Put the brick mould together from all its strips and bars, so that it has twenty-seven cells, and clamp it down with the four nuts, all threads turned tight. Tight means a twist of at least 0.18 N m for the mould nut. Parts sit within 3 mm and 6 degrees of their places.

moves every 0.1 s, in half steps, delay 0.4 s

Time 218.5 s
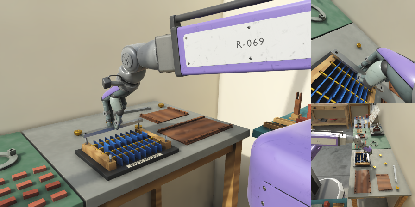C516 R468567437502600500434501575011t516534621i524561623m506560623r492528565l483531556e506513401

hold
hold
hold
R502500501502500501500
R502500501503500502500
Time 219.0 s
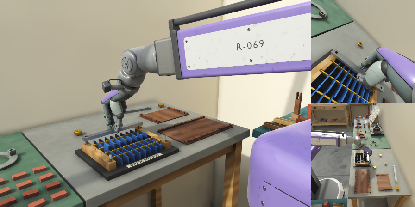C516 R468570437502600500434502575011t516534621i524561623m506560623r492528565l483531556e506515401

R503502500
R503504500
R503506500
R502508501
R503506500
R503508500
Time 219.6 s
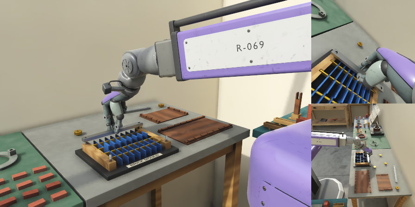C516 R468571437501600501434500575011t516534621i524561623m506560623r492528565l483531556e506516401

hold
hold
Rt500515494m499490495r500501498
hold
hold
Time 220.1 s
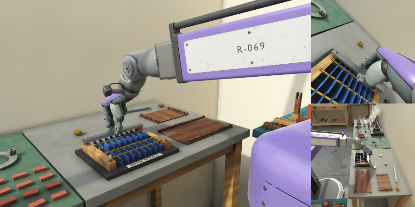C516 R468572437501600501434500575011t516534621i524561622m506560623r492528565l483531556e506517401

R503500500
R503494500
R503492500
hold
hold
